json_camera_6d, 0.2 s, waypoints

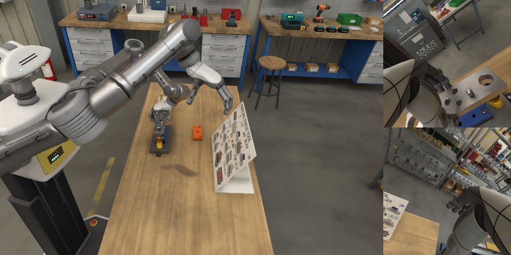R 54 -78 829, -4 78 63, 96 20 -20, 104, tips 9 -10 133, 25 112 135, 7 113 135, -11 113 131. L -175 -45 1439, -6 75 66, 100 6 3, 50, tips 13 -17 134, 26 -83 135, 7 -83 135, -11 -47 60. Base. Camera 1031, 3 -78 -63
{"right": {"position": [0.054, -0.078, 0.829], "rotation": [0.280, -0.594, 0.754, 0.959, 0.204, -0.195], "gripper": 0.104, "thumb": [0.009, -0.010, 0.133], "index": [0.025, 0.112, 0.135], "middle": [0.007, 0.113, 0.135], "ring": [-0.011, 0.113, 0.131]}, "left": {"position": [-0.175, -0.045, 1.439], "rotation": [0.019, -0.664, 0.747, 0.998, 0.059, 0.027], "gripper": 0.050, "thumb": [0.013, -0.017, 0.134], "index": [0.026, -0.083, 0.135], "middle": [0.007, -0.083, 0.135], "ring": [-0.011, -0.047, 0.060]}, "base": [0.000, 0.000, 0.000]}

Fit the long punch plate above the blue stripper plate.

{"right": {"position": [0.054, -0.078, 0.828], "rotation": [0.280, -0.595, 0.754, 0.959, 0.203, -0.196], "gripper": 0.104, "thumb": [0.009, -0.010, 0.133], "index": [0.025, 0.112, 0.135], "middle": [0.007, 0.113, 0.135], "ring": [-0.011, 0.113, 0.131]}, "left": {"position": [-0.177, -0.034, 1.447], "rotation": [0.015, -0.678, 0.735, 0.997, 0.066, 0.041], "gripper": 0.035, "thumb": [0.015, -0.061, 0.120], "index": [0.024, -0.060, 0.130], "middle": [0.006, -0.062, 0.128], "ring": [-0.011, -0.046, 0.060]}, "base": [0.000, 0.000, 0.000]}
